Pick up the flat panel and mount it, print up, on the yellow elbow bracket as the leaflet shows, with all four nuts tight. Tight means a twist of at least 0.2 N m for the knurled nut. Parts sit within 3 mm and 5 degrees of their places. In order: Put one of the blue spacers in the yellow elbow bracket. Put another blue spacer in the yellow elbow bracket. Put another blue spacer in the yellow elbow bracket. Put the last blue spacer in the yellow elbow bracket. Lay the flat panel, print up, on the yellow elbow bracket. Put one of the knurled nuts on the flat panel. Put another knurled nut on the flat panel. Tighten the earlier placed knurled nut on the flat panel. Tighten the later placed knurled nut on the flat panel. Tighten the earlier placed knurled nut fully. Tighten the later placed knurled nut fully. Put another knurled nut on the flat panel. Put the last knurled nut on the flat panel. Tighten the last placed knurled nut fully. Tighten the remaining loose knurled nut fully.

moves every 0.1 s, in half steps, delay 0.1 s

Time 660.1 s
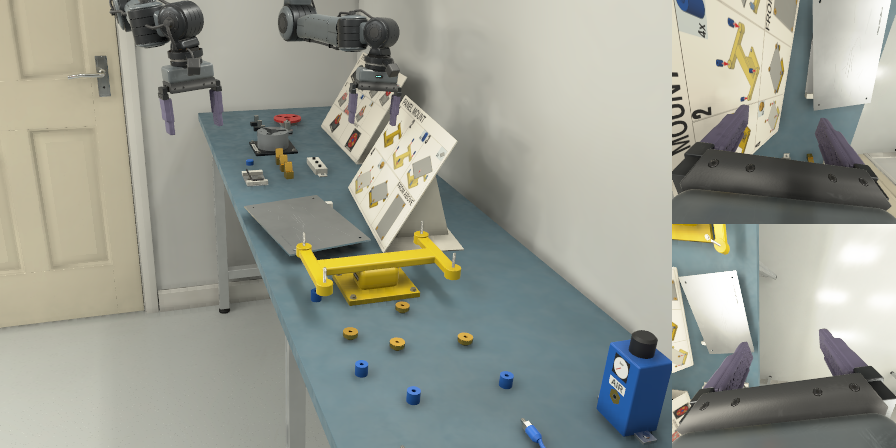C524 R428605605507600498415505447094e382554680 L524619675494599491402492484094e474570751

hold
B500499501
B501496503
B503492507
B504488510
B506485514
B507481517
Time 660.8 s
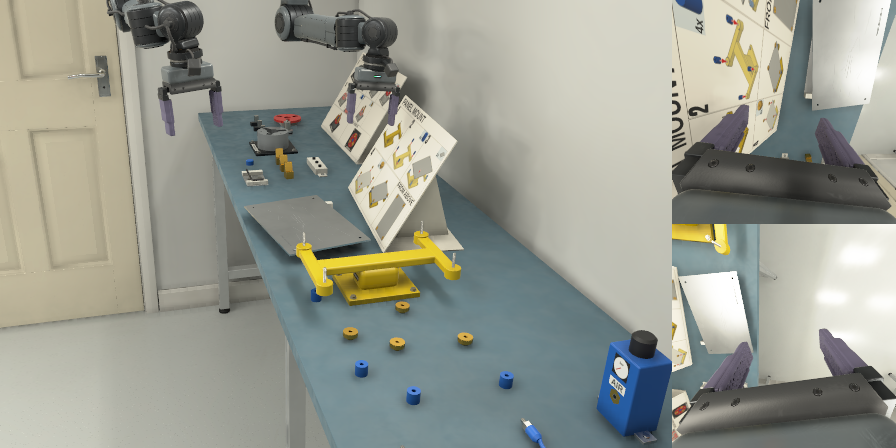C524 R428605603507600498416505446094e380554678 L523619675494599491402492482094e471570750

B508477520
B510474523
B511471527
B512467530
B514464532
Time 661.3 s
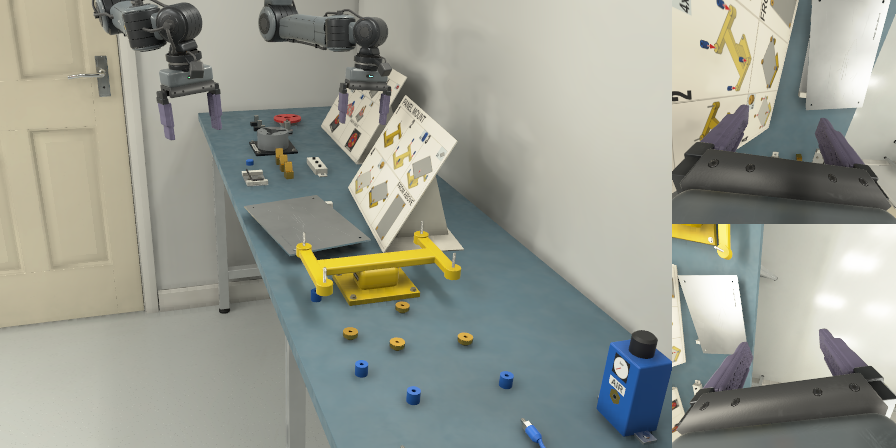C524 R430605596507600499422505438094e374554663 L517619676495599490404492473094e456570745

B515461535
B516458538
B517455541
B519452543
B520450545
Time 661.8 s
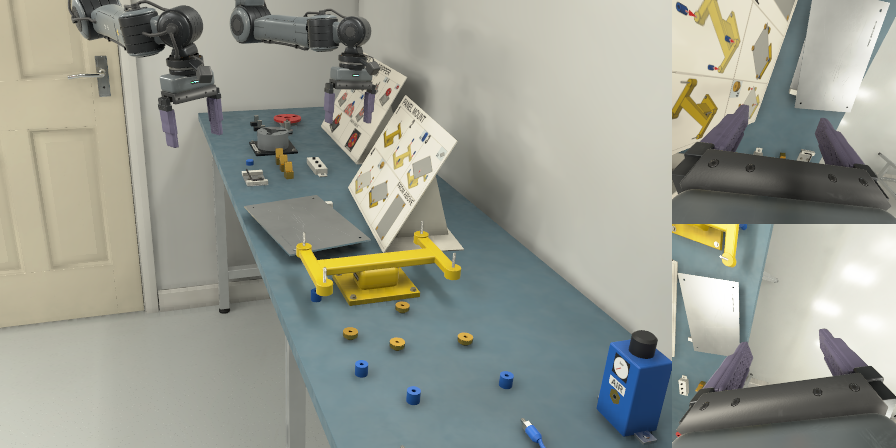C524 R433605584507600500432505427094e368554642 L507619676496599489409492459094e436570735

B521447548
B522445550
B523443552
B524441554
B524439555
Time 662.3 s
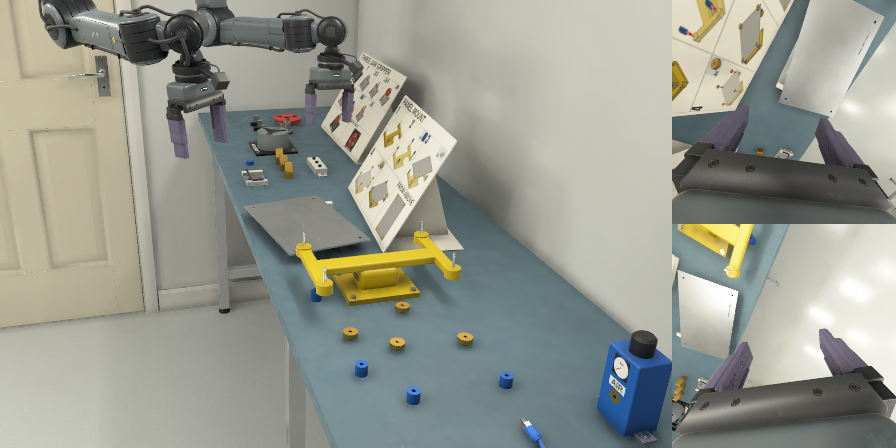C524 R440605569507600502447505415094e365554613 L494619674498599489419492442094e414570718

B525438556
B526437558
B527435559
B527434560
B527433561
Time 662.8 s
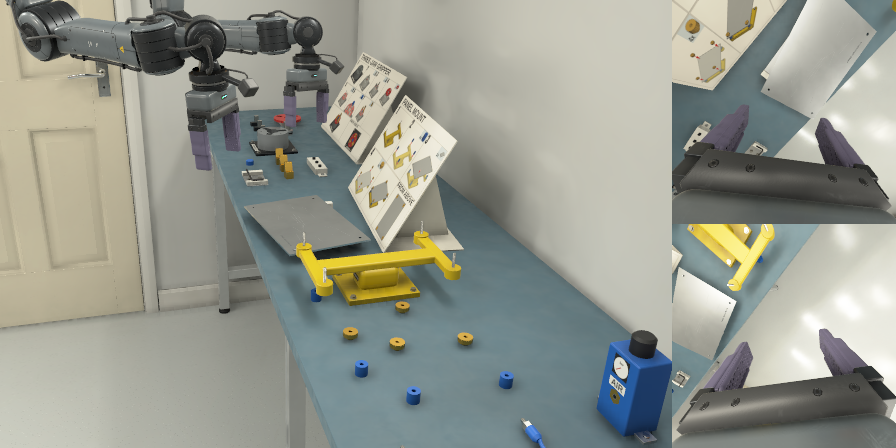C524 R451605554506600503468505406094e368554580 L481619669501599489434492425094e392570693

B527433561
B528433561
B528432562
B528432562
B528432561
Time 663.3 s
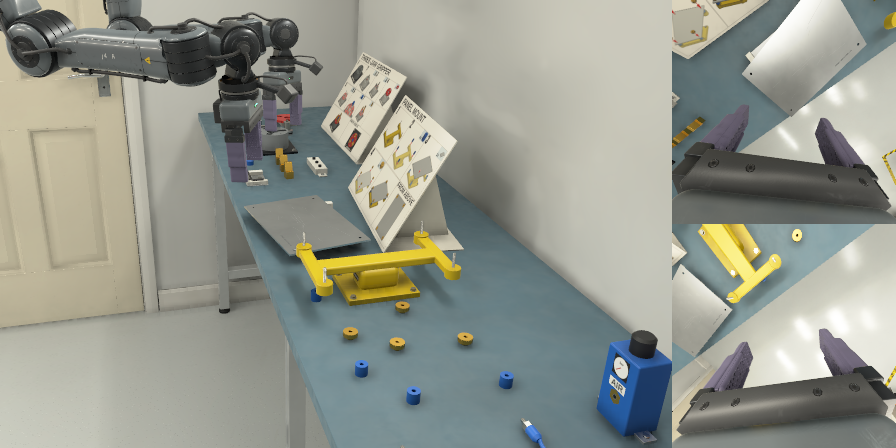C524 R466605542506600505491505401094e380554546 L468619660504599489454492412094e376570662

B527433561
B527433561
B527434560
B527435559
B526437558
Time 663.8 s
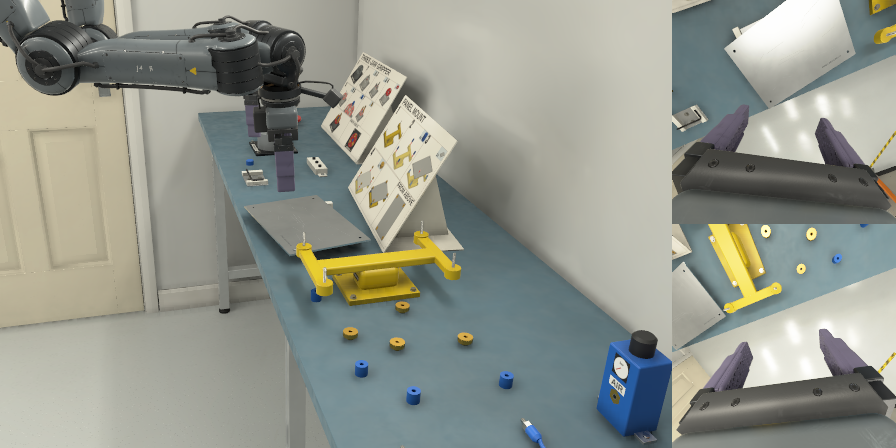C524 R482605534504600506513505401094e395554523 L458619650506599490474492404094e369570635

B525438557
B524439555
B524441553
B523443552
B522445550
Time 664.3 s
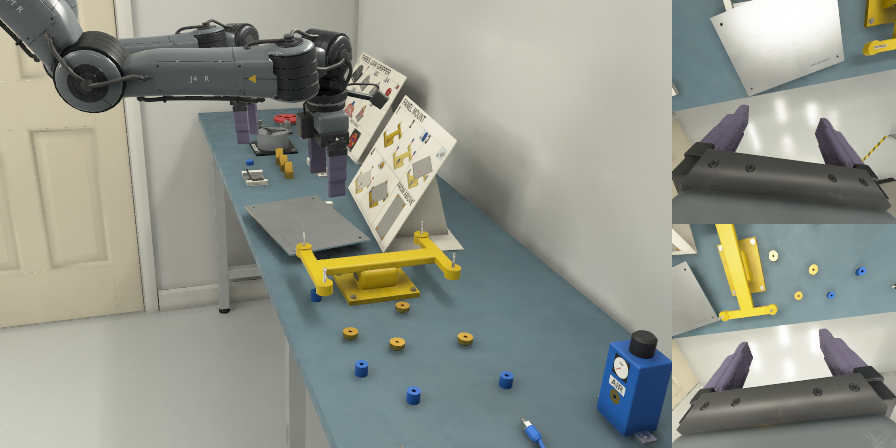C524 R500605529503600506534505406094e417554499 L451619637508599492495492400094e367570604

B521447548
B520449546
B518452544
B517455540
B516458538
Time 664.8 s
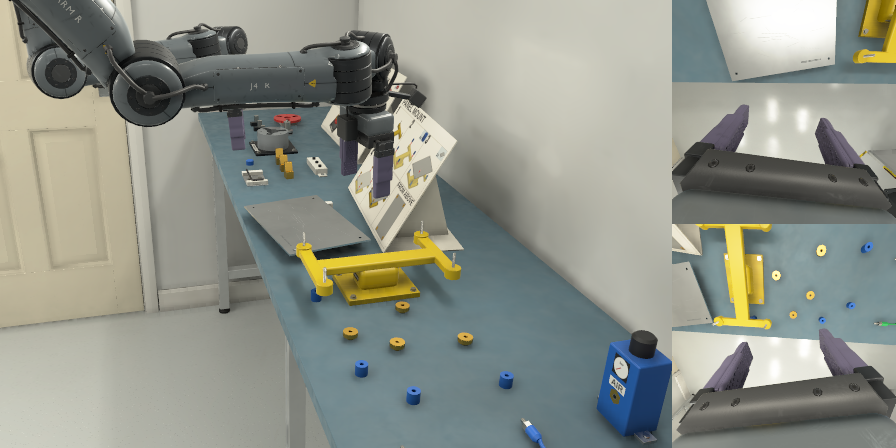C524 R517605529502600507552505415094e443554482 L447619625509599493515492402094e372570573

B515461536
B514464532
B512467529
B511471526
B510474524
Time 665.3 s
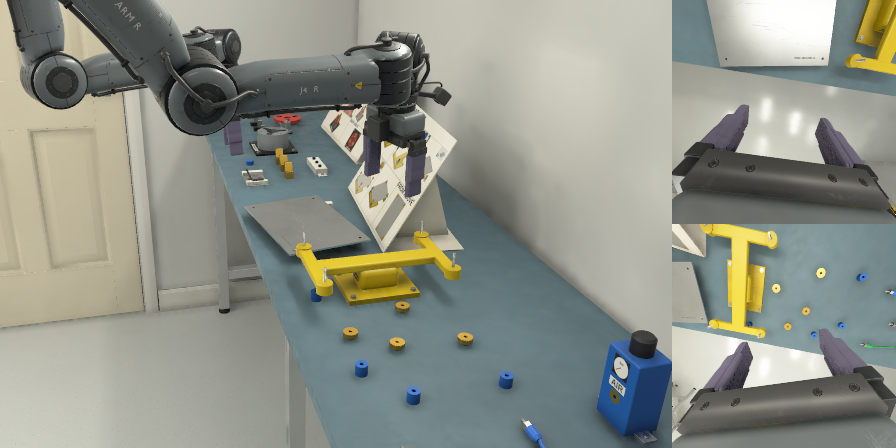C524 R527605530501600507562505422094e457554476 L446619617510599495527492404094e377570559

B508477521
B507481517
B506485513
B504488510
B502492507
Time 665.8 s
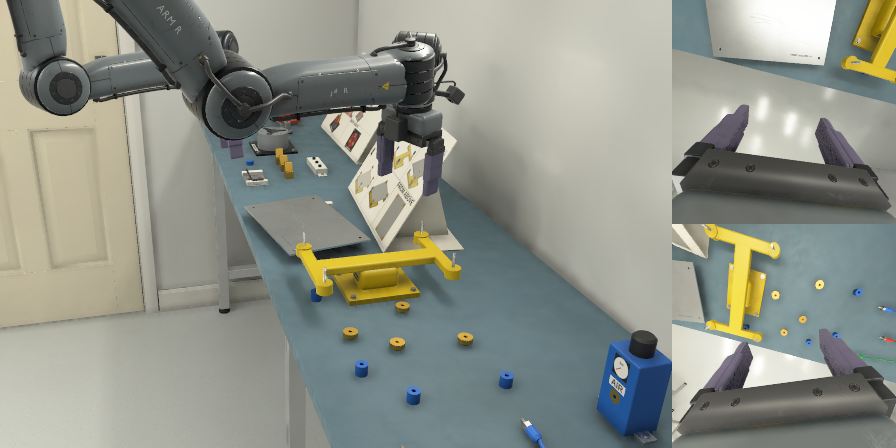C524 R533605531500600507568505426094e467554472 L446619612510599495534492406094e381570549

B501496504
hold
hold
hold
hold
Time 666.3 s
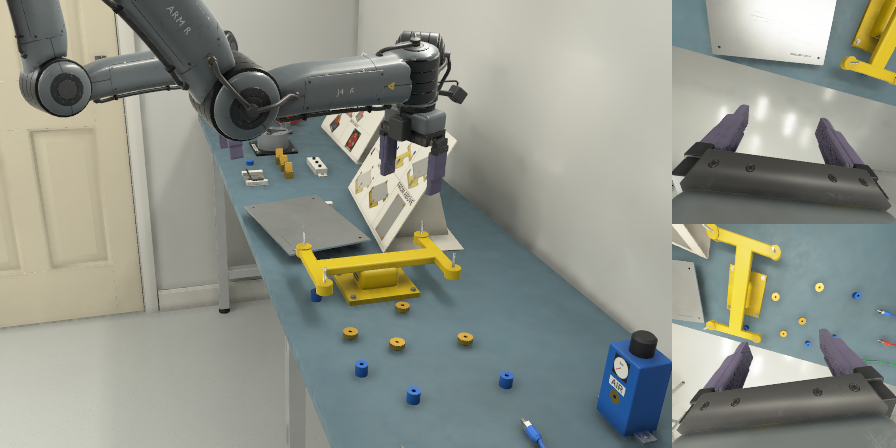C524 R534605532500600507569505427094e469554471 L446619611510599496535492407094e382570547

R500506500 L500506500
R500514500e500514500 L500514500e500514500
R500524500e498528502 L500524500e498528502
R500534500e498538502 L500534500e498538502
R500542500e502540500 L500542500e500540498
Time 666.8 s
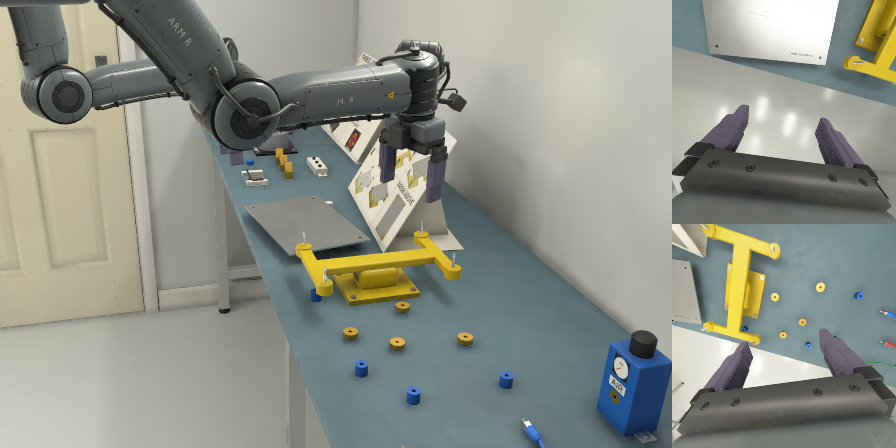C524 R534609532500600507569505427094e469557471 L446623611510599496535492407094e382573547

R500550500e503542495 L500550500e503540495
R500548500e501540496 L500548500e504540497
R500542500e500540498 L500540500e500540500
R500538500e500540500 L500538500e500540500
R500540500e500540500 L500540500e500540500
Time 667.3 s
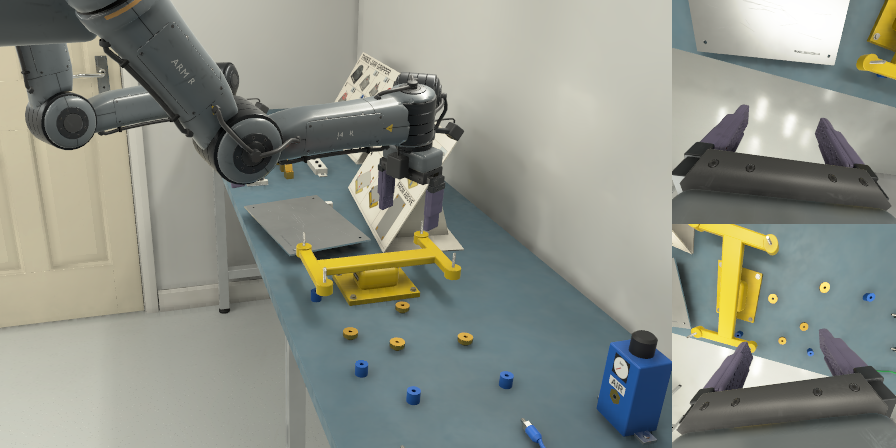C524 R534623532500600507569505427094e470571471 L446637612510599496535492407094e382586547

R500540500e500540500 L500542500e500540500
R500542500e502540500 L500542500e500540500
R500540500e500540500 L500538498e500540500
R500538500e500540500 L500538500e500540500
R500536500e498540502 L500538500e500540500
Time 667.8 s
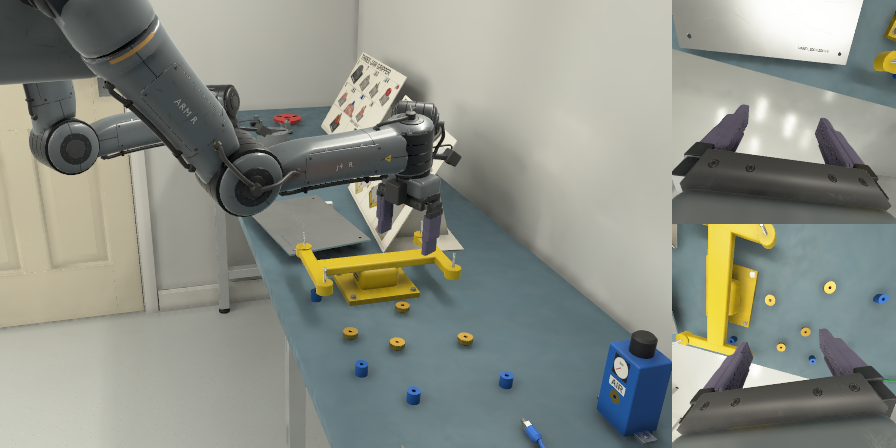C524 R534633532500600507569505427094e470580471 L446648611510599495535492407094e382595547

R500538500e500540500 L500540500e500540500
R500540500e500540500 L500540500e500540500
R500540500e500540500 L500540500e500540500
R500542500e500540500 L500540500e500540500
R500540500e500540500 L500538500e500540500
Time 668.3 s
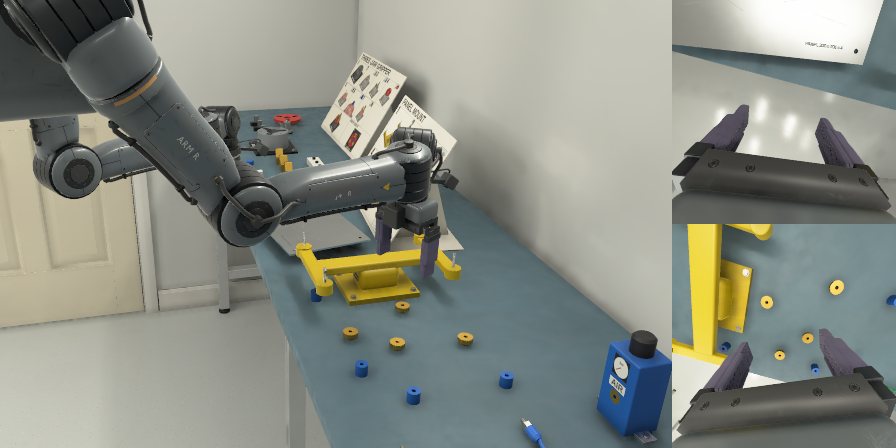C524 R534644532500600507569505427094e470591471 L446659611510599496535492407094e382607547

R500540498e500540500 L500540500e500540500
R500538500e500540500 L500540500e500540500
R500540500e500540500 L500540500e500540500
R500536500e498540502 L500534500e498540502
R500526500e497540505 L500526500e495540505
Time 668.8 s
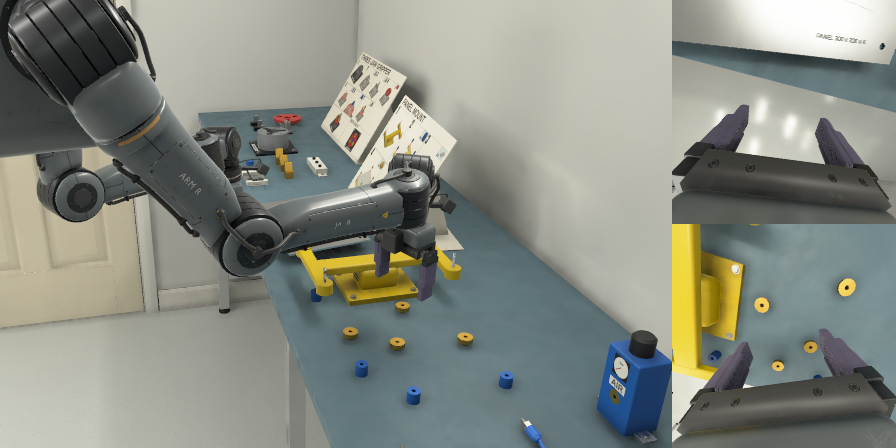C524 R534656532500600507569505427094e470604471 L446671611510599495535492407094e382620547

R500516500e497526505 L500516500e496528503
hold
hold
hold
R500502500 L500504500
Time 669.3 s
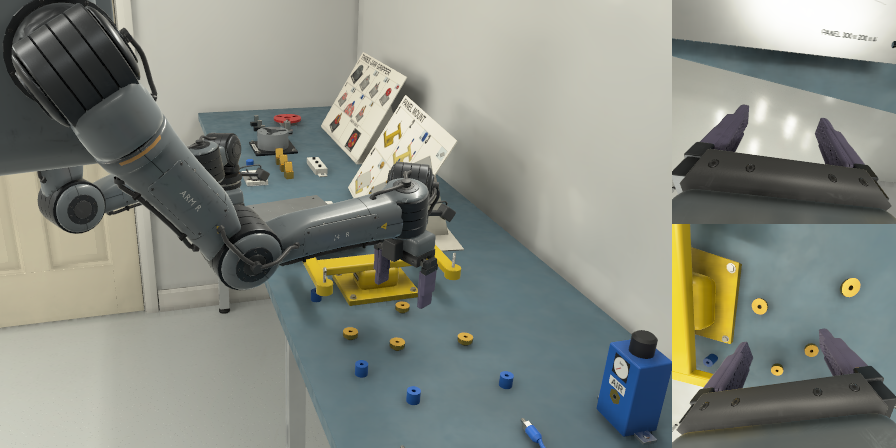C524 R534658532500600507569505427094e469608471 L446673611510599496535492407094e382624547

hold
R504500497500500500460 L500498500
R514502486501504496460 L500480500
R530502471504508489460 L500458500
R551502450507512483500 L501434496500504500500
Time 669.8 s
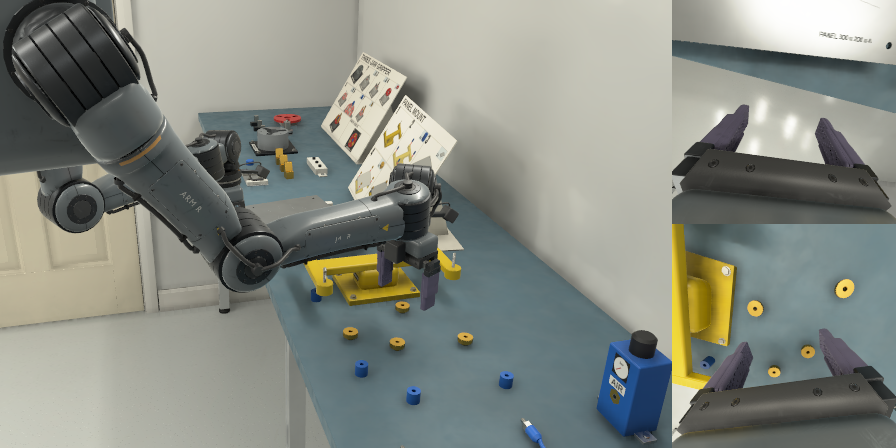C524 R537658529505600509566504425094e470609468 L446668612510599496535492407094e380624549

R567504433509516478500 L506414489500510498460
R574502426510518474500 L514408476501520496460
R575502424512518474500 L523412462503532495460
R577502423514518474460e509512414 L530434447505546493500
R579502423514518474467 L539458437507556491461
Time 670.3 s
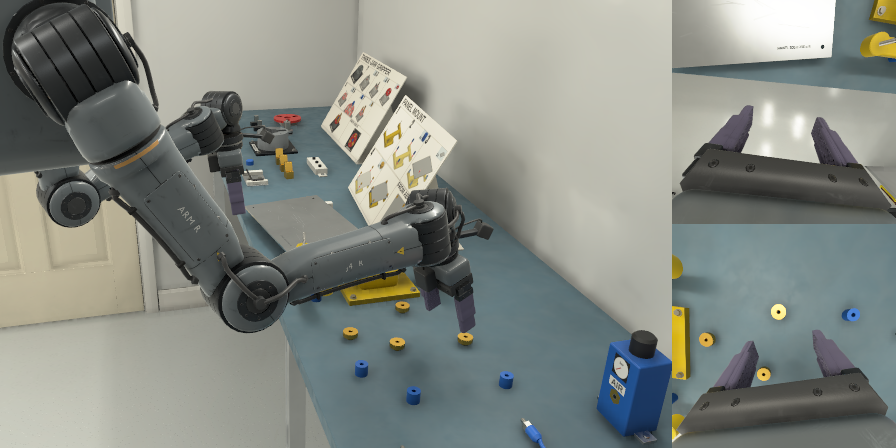C524 R558659509529594516553498415063e473613446 L451645603513599496510495401068e378624554

R577500421514516476500 L542482431507560491500
R573502424516516475500 L542498431509560491500
R558526443513514480500e499496441 L542506431511560490500
R537548462508508487500e497498466 L540512431511558490500
R518554483505504493500 L541512435511558490500
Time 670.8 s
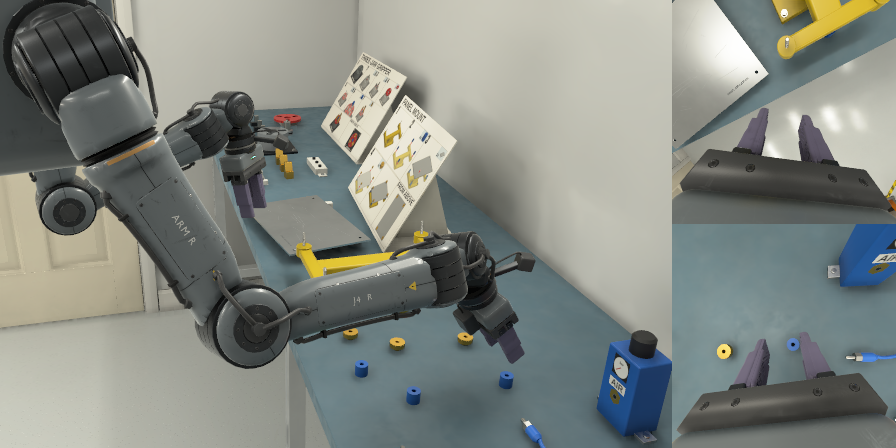C524 R574663492548585521542499409044e475612430 L461644586519598496459504409044e379624547

R505546493 L540512433511560490500
R500538500 L542512431513560490500
R498532500 L540512433514558488500
R500518502 L540510433514558488500
L540512431515558490500
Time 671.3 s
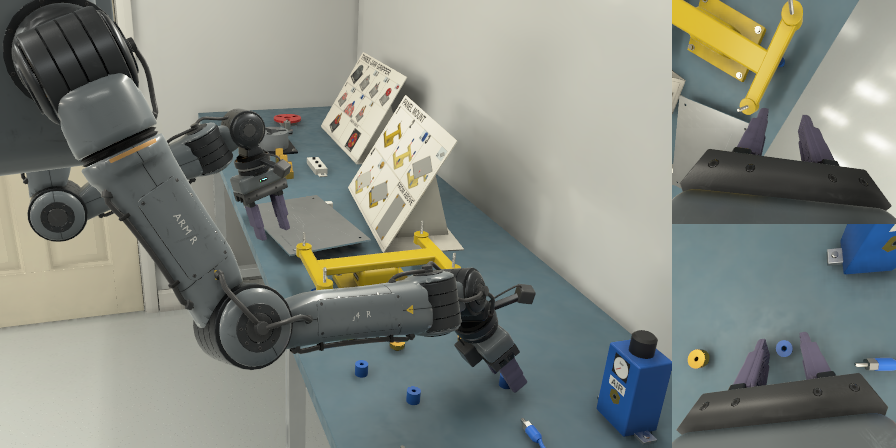C524 R575674490550584522541500409044e475612428 L473647567526596496417520448044e379624539

R500500500 L542512433517558489500
L540512433517556489500
L540512433517556489500
L540510433519556489500
L542510433521556489500
